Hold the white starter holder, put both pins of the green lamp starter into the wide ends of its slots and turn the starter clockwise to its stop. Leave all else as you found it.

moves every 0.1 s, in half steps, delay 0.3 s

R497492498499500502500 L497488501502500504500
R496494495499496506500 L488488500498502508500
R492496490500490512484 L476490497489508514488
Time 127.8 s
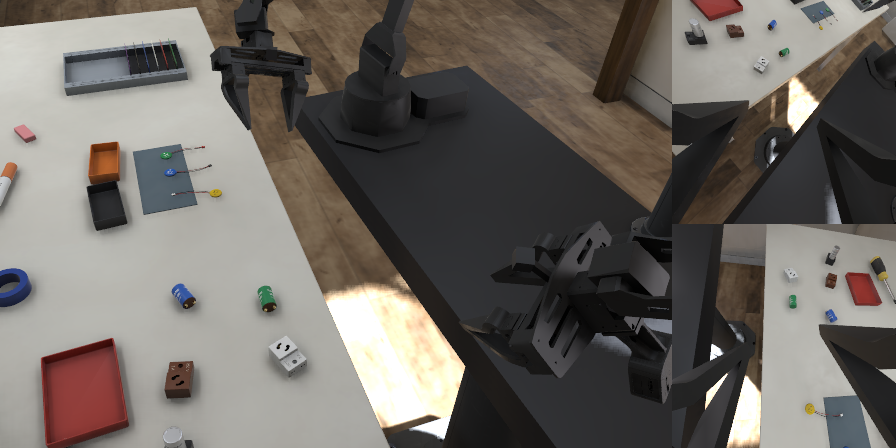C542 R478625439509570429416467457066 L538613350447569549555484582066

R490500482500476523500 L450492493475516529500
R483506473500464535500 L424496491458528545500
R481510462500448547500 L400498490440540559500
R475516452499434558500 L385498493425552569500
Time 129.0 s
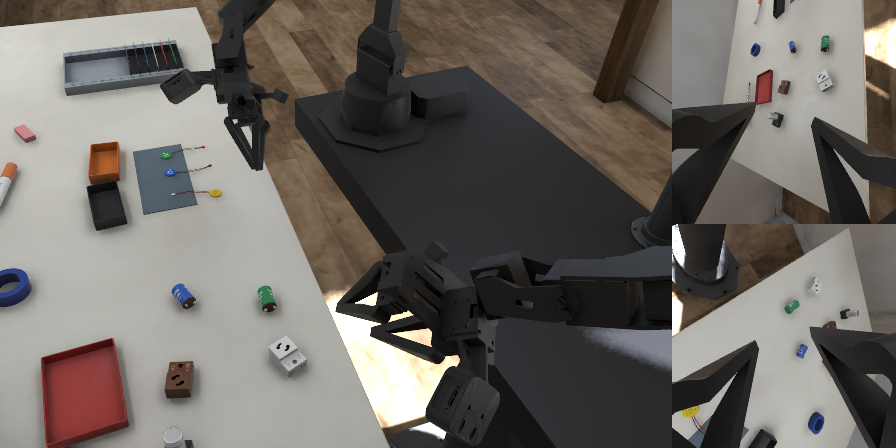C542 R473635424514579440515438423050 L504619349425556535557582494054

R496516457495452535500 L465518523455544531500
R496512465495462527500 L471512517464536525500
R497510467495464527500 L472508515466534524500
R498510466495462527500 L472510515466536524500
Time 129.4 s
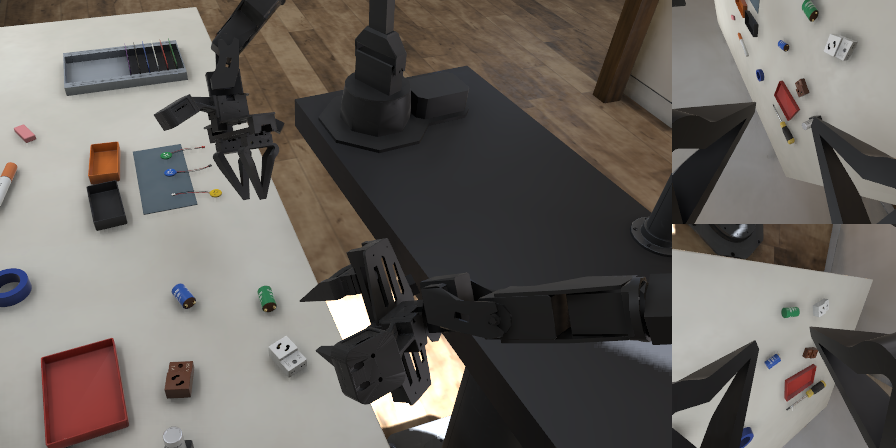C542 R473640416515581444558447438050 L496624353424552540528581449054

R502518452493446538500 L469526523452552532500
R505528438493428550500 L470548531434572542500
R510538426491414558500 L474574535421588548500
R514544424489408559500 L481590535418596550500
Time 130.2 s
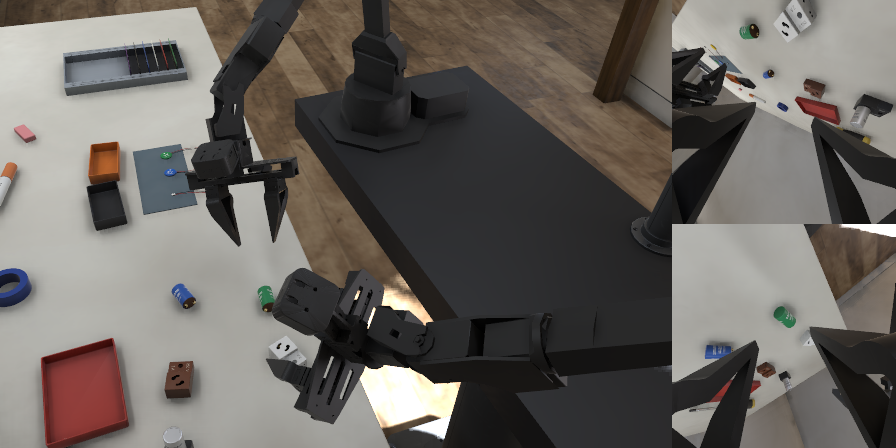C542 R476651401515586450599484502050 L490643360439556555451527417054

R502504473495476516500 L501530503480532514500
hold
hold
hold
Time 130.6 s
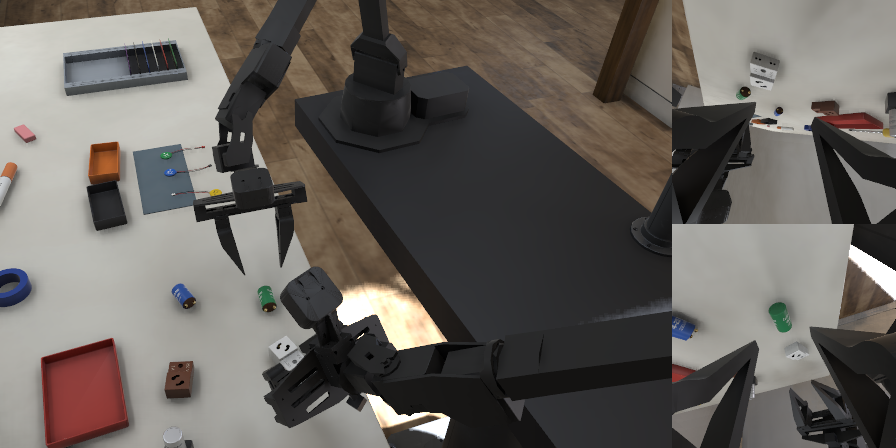C542 R478656396515587453596499528050 L491655362450563559425502434054

hold
R503502488496500502500 L495494516502502501500
R510516487496500500500 L499502532504502498500
R513534482494502499500 L504518551505502496500
R515546483493502496500 L503528563505504496500
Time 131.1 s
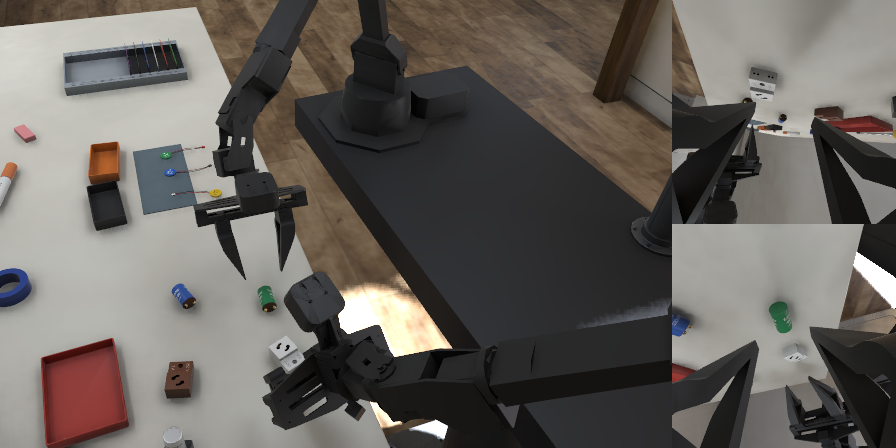C542 R478656396515587453595500530050 L492656362451564559423500436054

R509544477494504499500 L498534557
R504534474 L492532544
R500522477494502501500 L487522529
R498512480 L486512519
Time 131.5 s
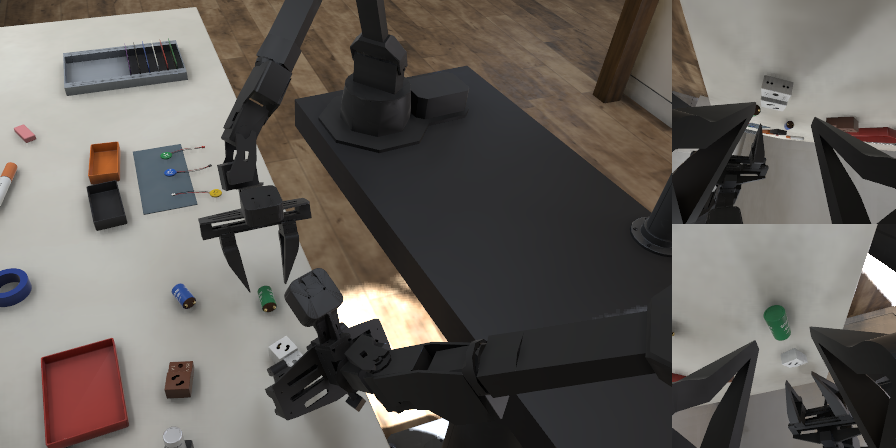C542 R480663393516585450596500530050 L493662369455565561422504438054

hold
hold
hold
hold
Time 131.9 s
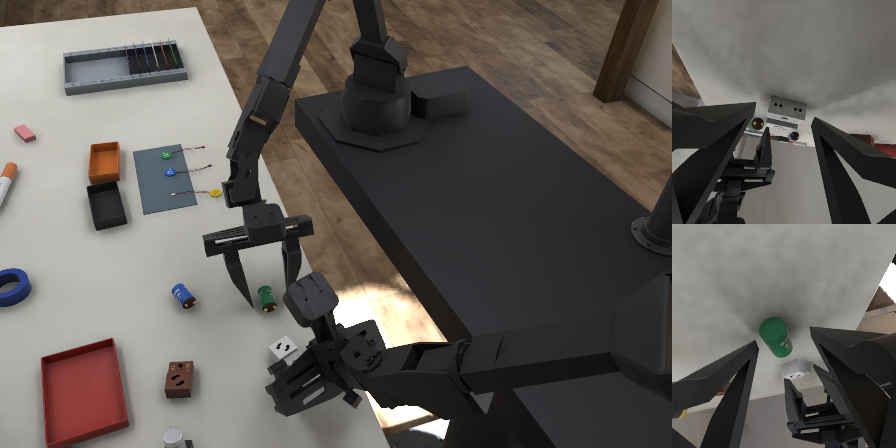C542 R481667392516585450596500529050 L492666372455565561422505438054

R496474491
R498462492492500505500 L493486507502500504460
R500460493 L493486507502500504460
R501458491 L493486507502500504461
hold
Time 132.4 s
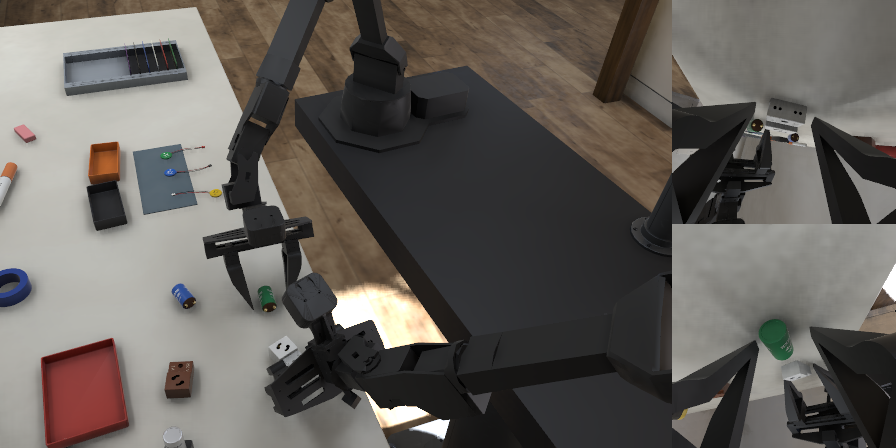C542 R481667392515585450596499529050 L492667372455565561422505438053

R497460489492500505460
R497462489492500505460
R496462491492500505468
hold
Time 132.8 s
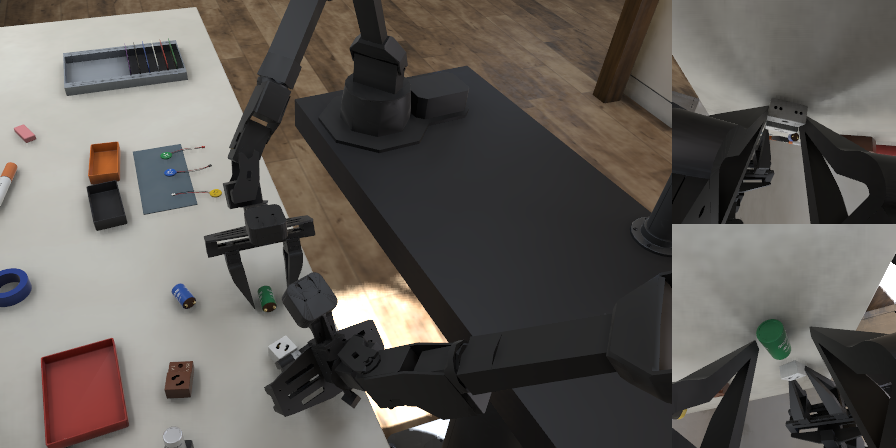C542 R481667392516585450596500529032 L492667372455565561422505438029

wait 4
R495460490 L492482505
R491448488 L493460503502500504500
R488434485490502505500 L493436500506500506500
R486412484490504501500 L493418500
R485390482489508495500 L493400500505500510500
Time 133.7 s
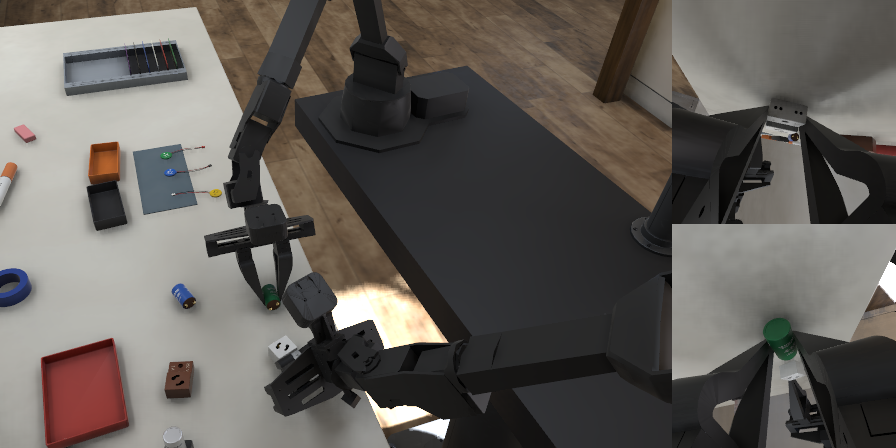C542 R481667392515585450596500529019 L492667372455565561422505438029

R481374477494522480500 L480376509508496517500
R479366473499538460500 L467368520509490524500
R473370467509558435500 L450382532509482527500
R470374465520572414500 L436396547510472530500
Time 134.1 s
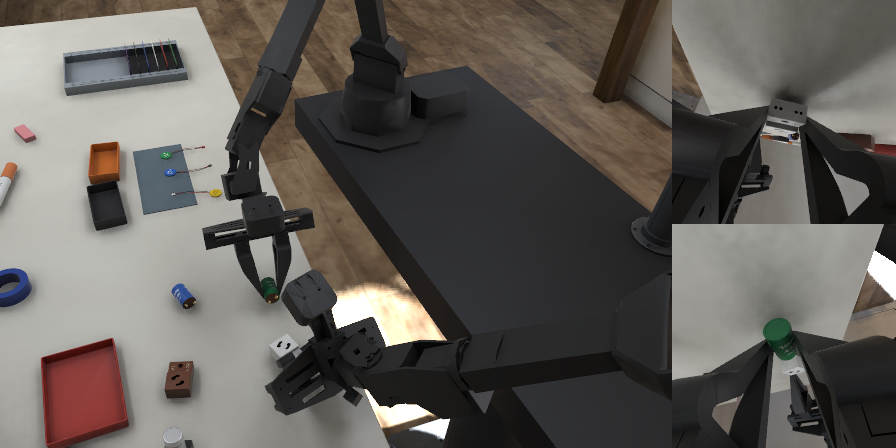C542 R481662392516585450596497527020 L493664372456566561422506437029

R465370469531580404500 L430394560510462530500
R465378481540578400500 L432396569510454530500
R466394493541564415500 L453418565507458519500
R470414503536548430500 L477448556503464507500
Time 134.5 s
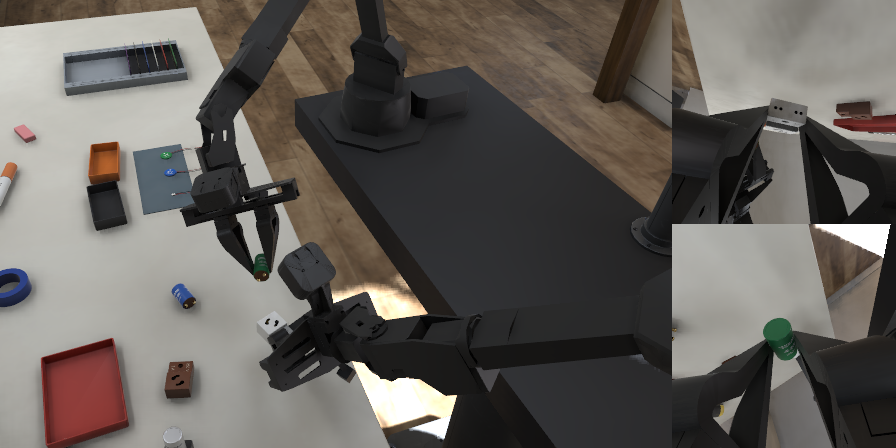C542 R478646388528581449594466498020 L487654375446560559427501431029

R474432508532538444500 L494466548499472497500
R477442511531534449500 L502474546501474491500
R472450518544540440500 L518482551503476480500
R464456527559550426500 L535488561503478476500
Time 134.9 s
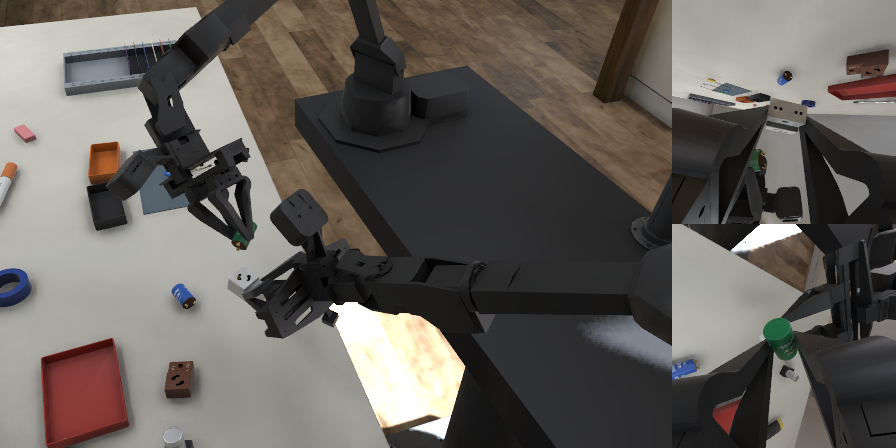C542 R474631387548573452557432454019 L479643384427551546444495417029

R456466541575554417500 L543492559501486475500
R450474551583554415500 L544492555502490478500
R455482550580544423500 L530490539502496485500
R467486543571536433500 L516486524
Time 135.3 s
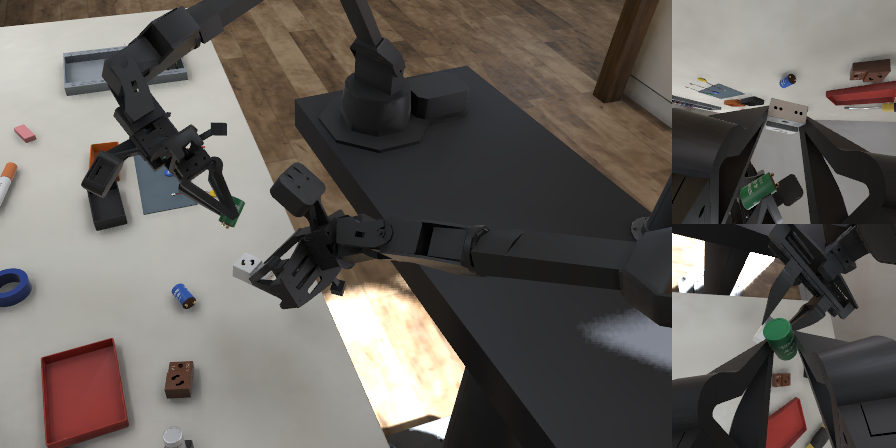C542 R470625389561567457520434427019 L481642390426558535455497411029

R497482524550524453500
R528474503527514475500
R553478486
R571488476
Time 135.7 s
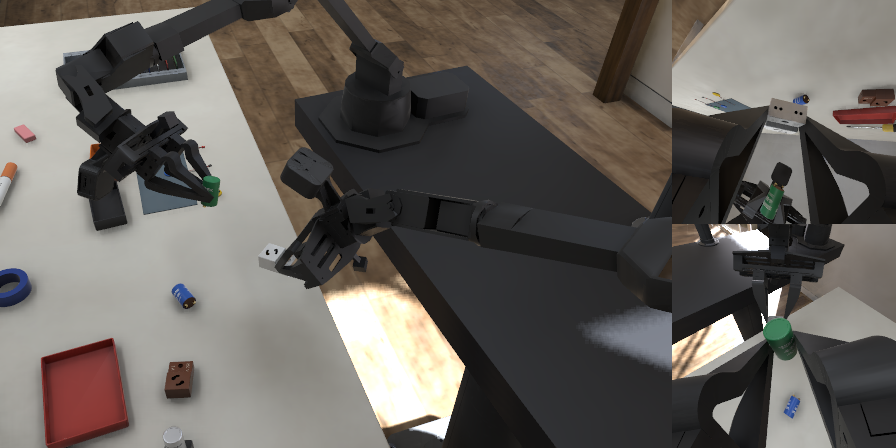C542 R464624398579552466472481406019 L487644396432566532459501409029

R575486473
R571482476
R558478482
R543474487
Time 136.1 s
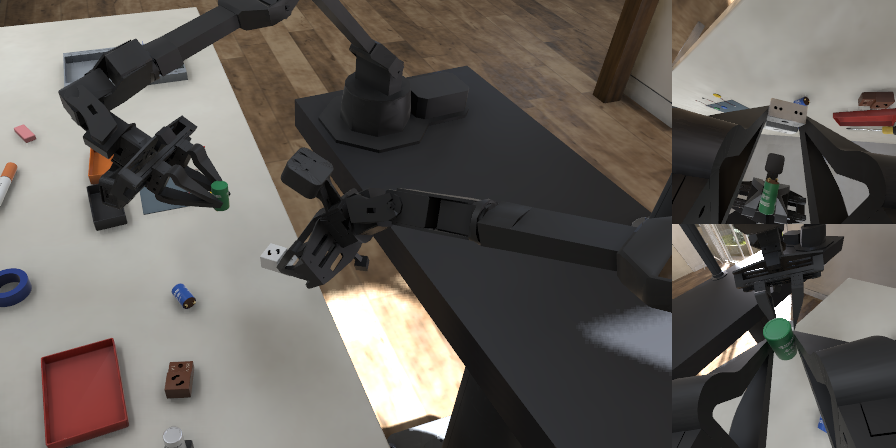C542 R470627396582547469467495406019 L487644396432566532459501409029

R529468492
hold
hold
hold
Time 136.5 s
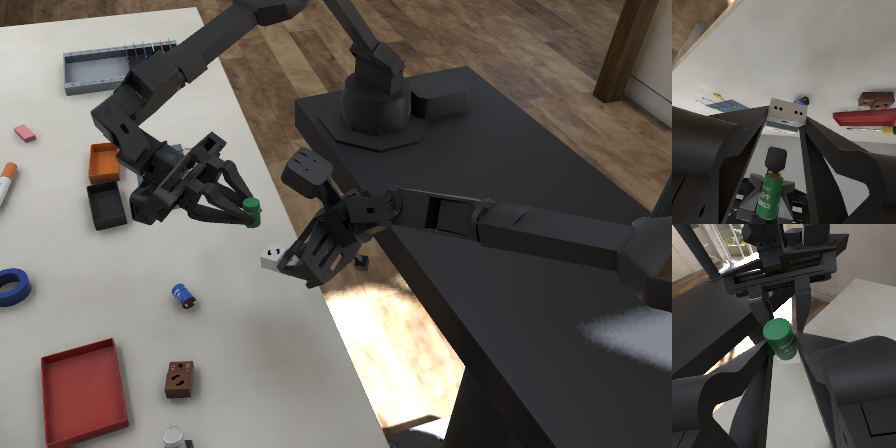C542 R478630394582548469467495406019 L487644396432566532459502409029

hold
R509482494494502501500
R512506491499502497500
R518520490499504494500
R521530492500504493500
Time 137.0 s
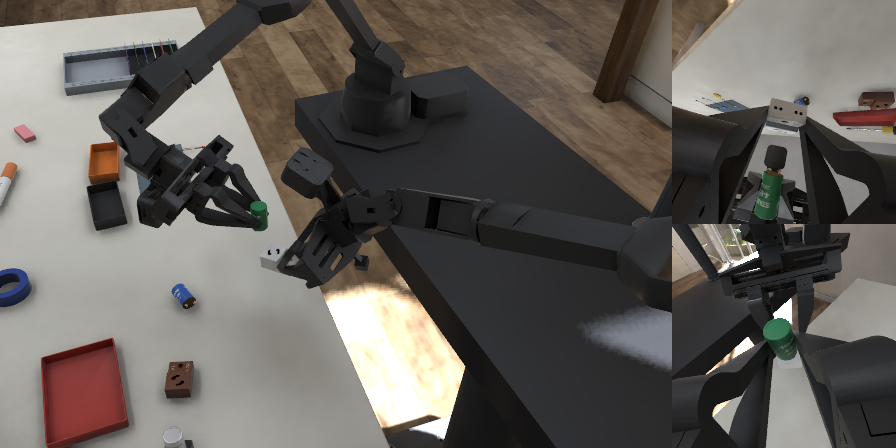C542 R480631394582548469467495406019 L487644396432566532459502409029

R521536492500506493500
R520530494501504494500
R516520493
R510510495
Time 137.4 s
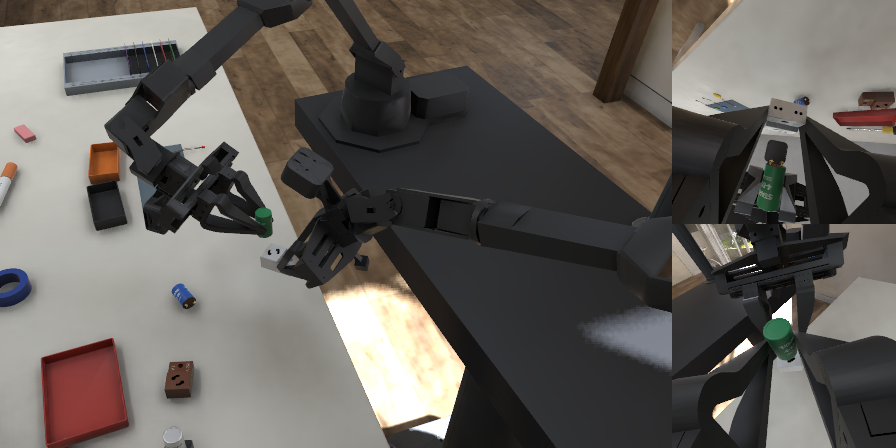C542 R482634393583546468465497406019 L487644396432566532459502409029

hold
hold
hold
hold
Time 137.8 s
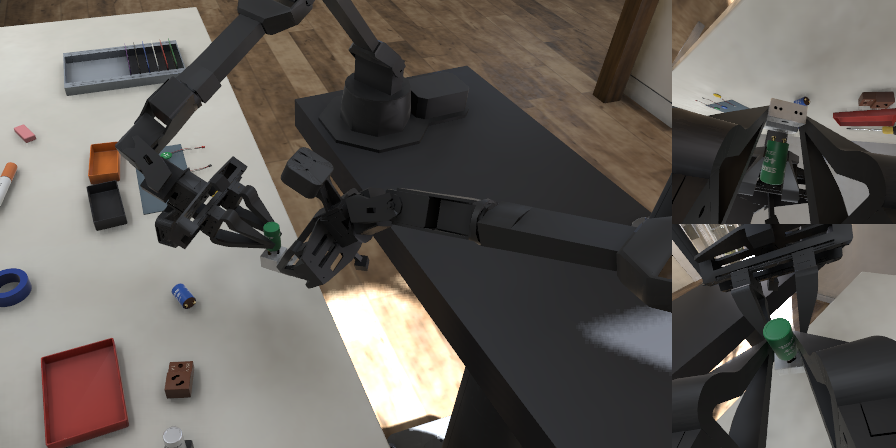C542 R484639393583545467464499407019 L487644396432566532459502409029

hold
R498478496493502503500
R494466499491504504500
R492464498490506505500
R492466498491508504500
R495480497492508502500
R498494496496506500500
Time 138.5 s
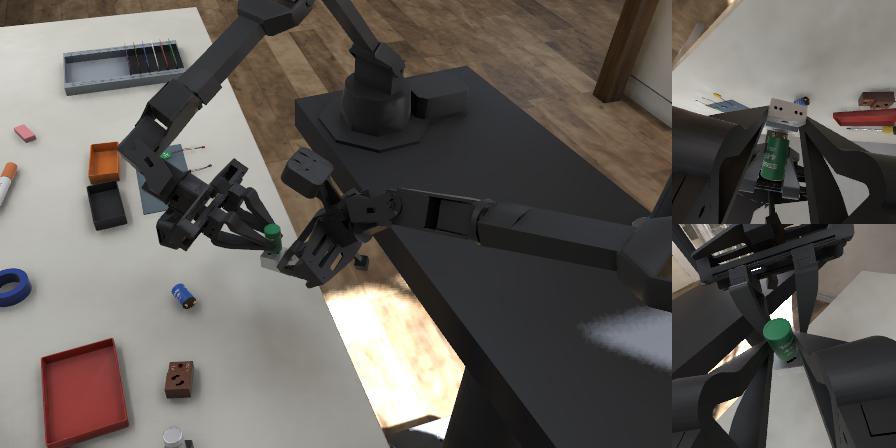C542 R484640393583544467463499407019 L487644396432566532459502409029

R497496498
R497496498
R499498497497502501500
R503500495
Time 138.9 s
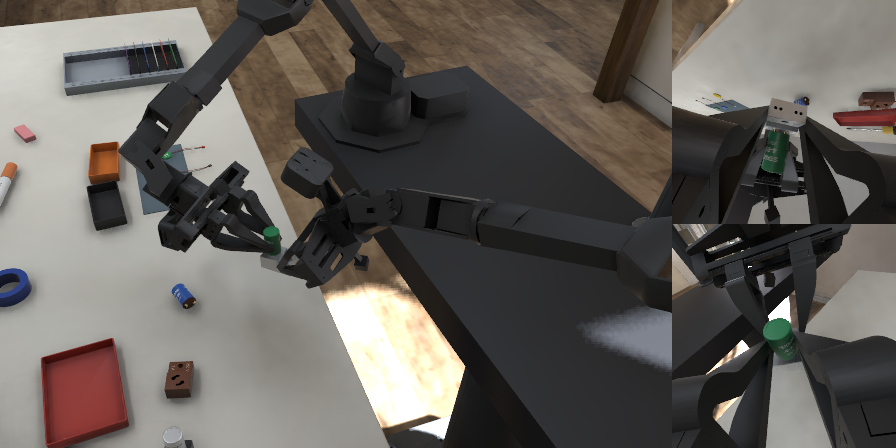C542 R484641393583543464461499408019 L487644396432566532459502409029

R503500495498500499500
R503500495
hold
hold
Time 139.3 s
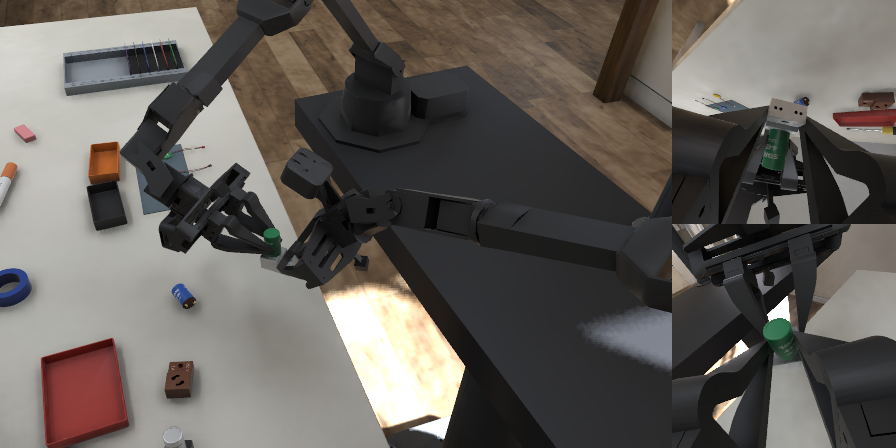C542 R484642393582543464460499408019 L487644396432566531459502409029

hold
R499478494494510501500
R494466494491520504500
R493462493491536504500
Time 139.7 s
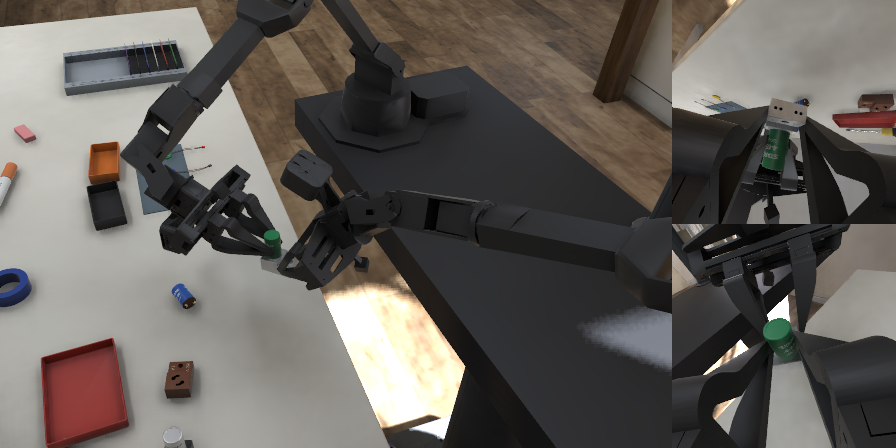C542 R484642393583543464460499408019 L487645396432567531459502409029

R493458493492546505500
R493458493493554503500
R493460493493556503500
R494460494493556503500
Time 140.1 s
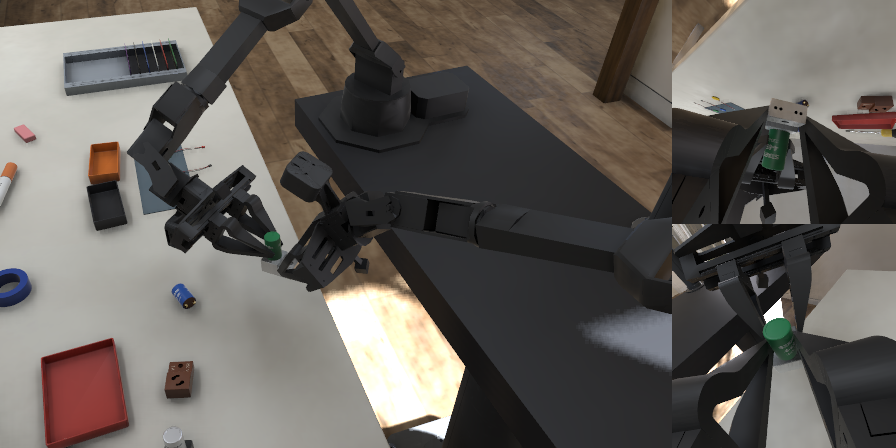C542 R484643393577542453448499415019 L487645396433567531459501409029

R495460492493556503500
R495462492493556503500
R495462492493556503500
R495462492493556503500
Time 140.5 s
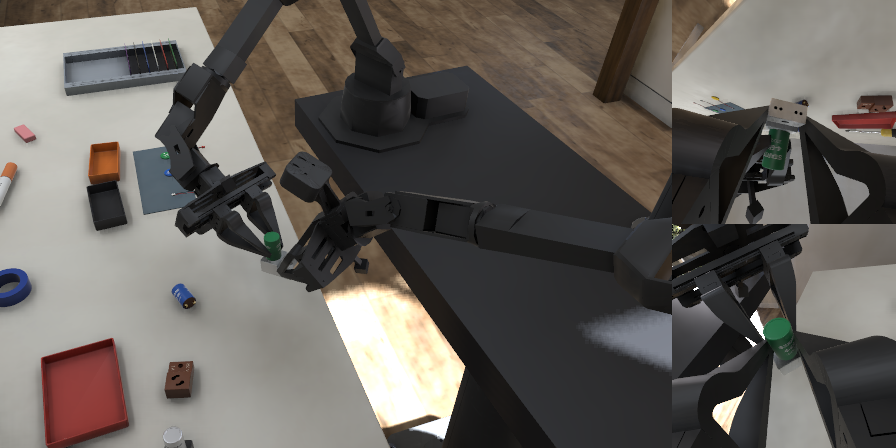C542 R484643392563542435428501431019 L487645396433567531459501409029

R495462492494556501500
R497464493494556501500
R496464495494556501500
R498464496494556501500
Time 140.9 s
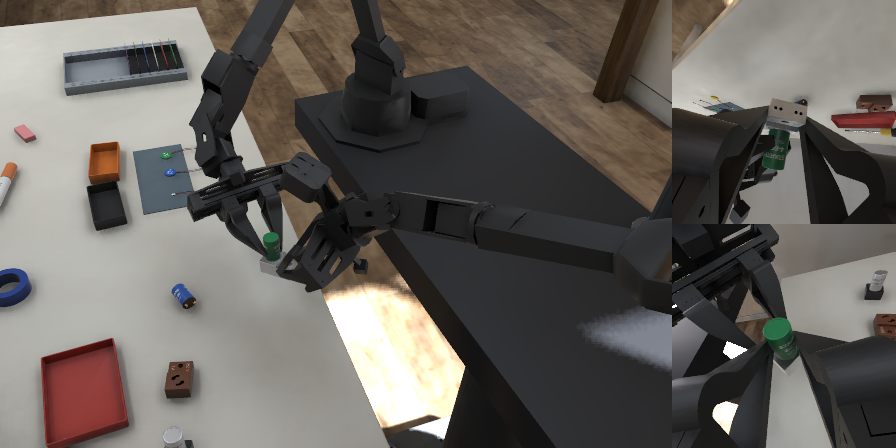C542 R483643392539543418409503458019 L487645395432567531460501409029

R497464498494552501500
R497462498494544501500
R497460501494534501500
hold
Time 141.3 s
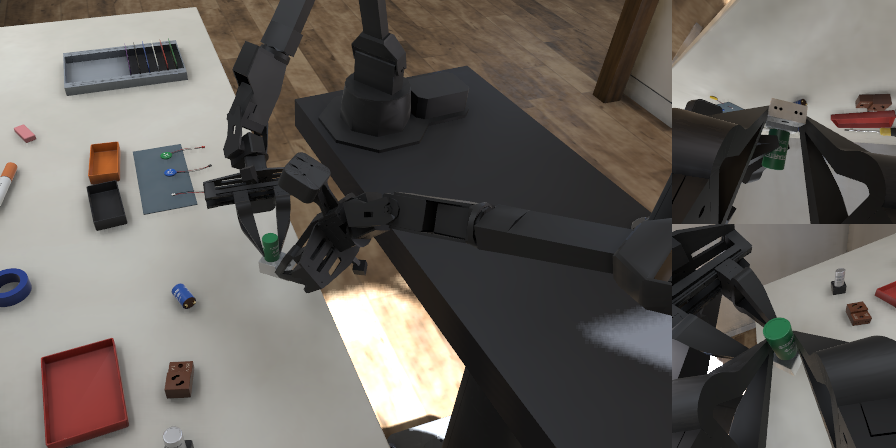C542 R482643392517543412402504483019 L487645395432567531460501409029

R497456498493514500500
hold
hold
R496456495
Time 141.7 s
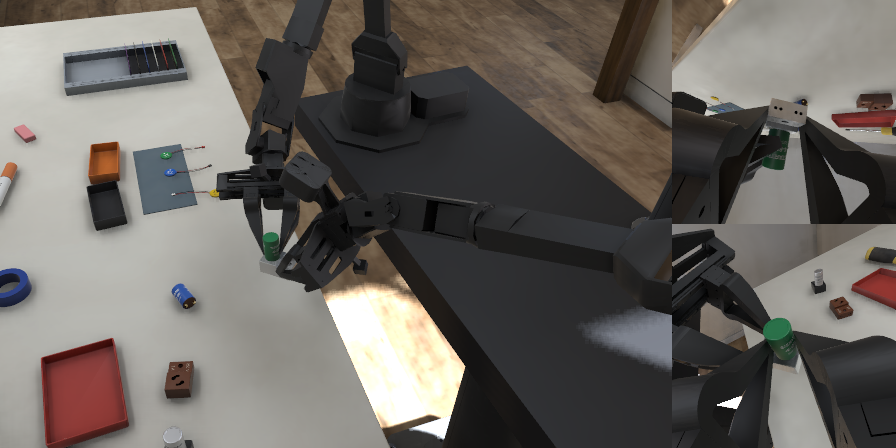C542 R483643393502545411400504500020 L487645395432567531459500409029

R496456495490504501500
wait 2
R496456495490504501516 L498474511502500504500
R496458495 L496478507
R496466500493502503500 L496480507
R496474507495500504500
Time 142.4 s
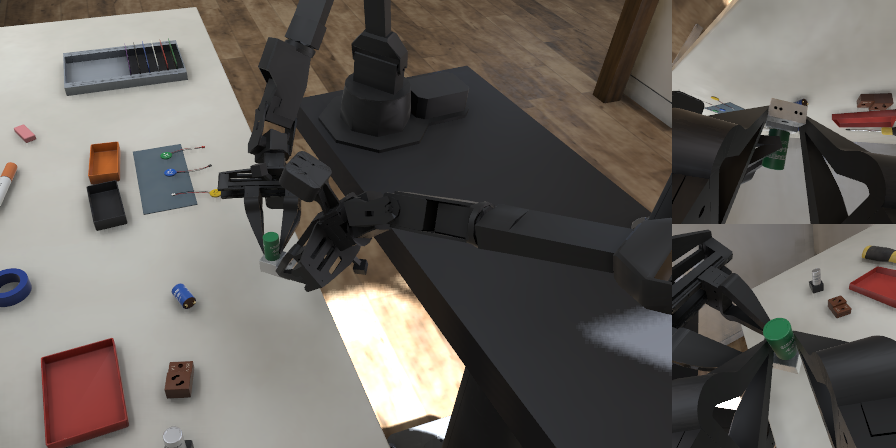C542 R483643393501545411400505501020 L487645395432567531459500409029

R497472517
R497468528497500505500 L496478507
R501452540497502505500 L492458502505500508500
R506436551500502504500 L484436495508502514500
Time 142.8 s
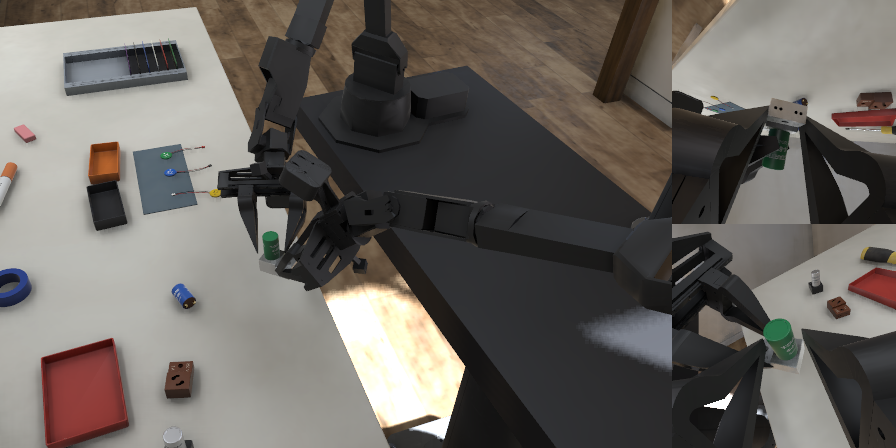C542 R482643393501545411400505502036 L487645395432567530459500409029

R514420561503506507500 L466422479510504525500
R519408568505508510500 L448416459514510534500
R516402573505514515500 L444410442517522541500
R513404574501518517500 L451412435517536541500
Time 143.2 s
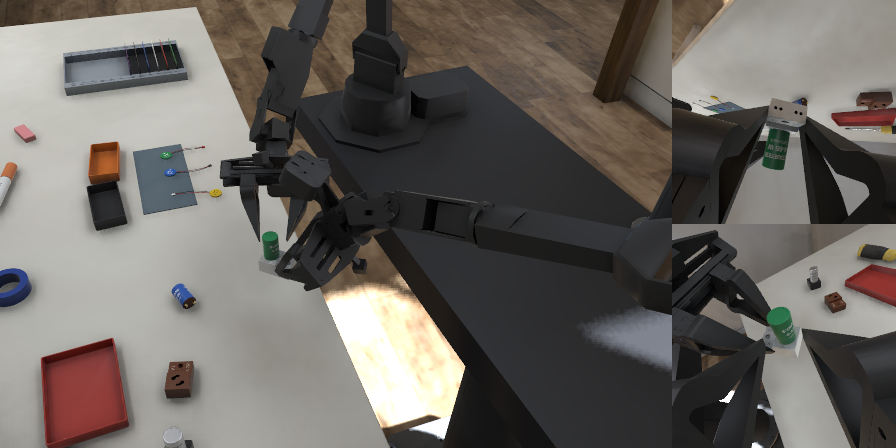C542 R483641399500547412400505502036 L486645395432566530459500409029

R507422558499516516500 L475426445513538532500
R505444538 L498442461508532517500
R503462523498506508500 L515454476505524508500
R503472514496504507500 L518456483505520503500
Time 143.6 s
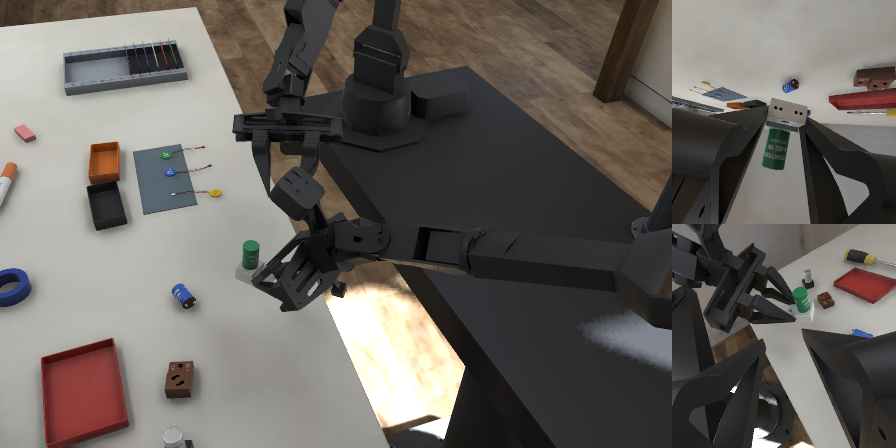C542 R486628411491551415401501511036 L479643387426553542449497414029

R501474510 L515454483503520502500
R501476510496502507500 L513452482501520503500
R501474510497504505500 L515456483500520504500
R501476510 L519462481498522503500
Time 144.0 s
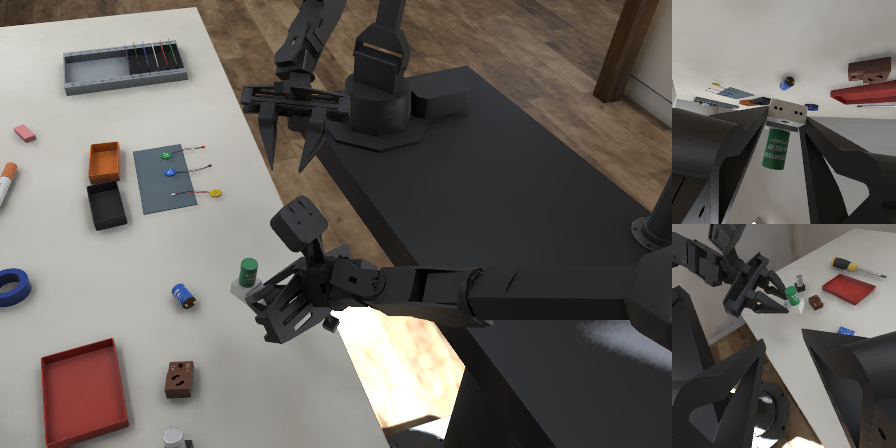C542 R486625414487552415401498514036 L481646382431552551439498421029

R500478507495502504500 L535484470497526493500
L548510459495528485500
R501482503 L548542459494524480500
L538560469494518482500
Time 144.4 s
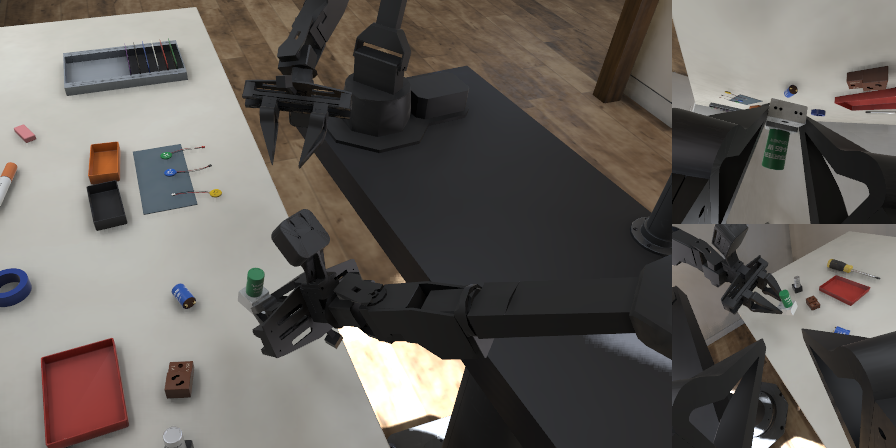C542 R486623416485552416401497516036 L484649379439556556431499427029

L520558482
L509560489498504496500
L501546494
L498528496
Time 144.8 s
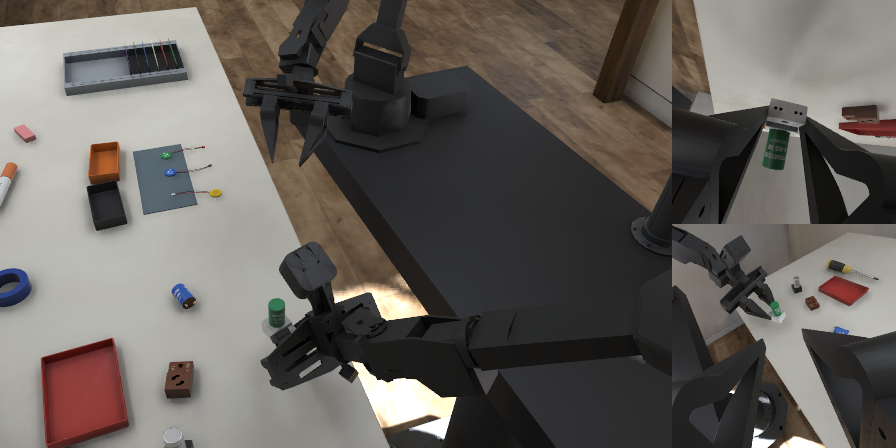C542 R486623416484551416401496516036 L491657374453564561423504437029

L497516498
L497508498
hold
hold
